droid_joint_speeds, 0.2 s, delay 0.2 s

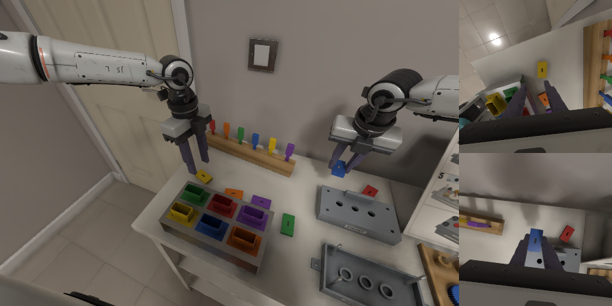R joints 108 27 -119 80 -82 67 -121, 594 -180 103, 22 -5 -97, -16 -99 1, 31. L joints 112 42 -120 94 -68 72 -64, 486 218 102, -4 -10 -99, 96 -29 -1, 46. Torso joints 389. Base. Camera 149 23 503, 70 21 -69, 28 -96 0

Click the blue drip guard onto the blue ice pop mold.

[0.15, -0.11, 0.14, 0.69, -0.13, -0.10, -0.26, 0.83, -0.25, -0.07, 0.03, -0.23, 0.02, -0.09, -0.33, 0.64, 0.000, 0.000, 0.000, 0.00]
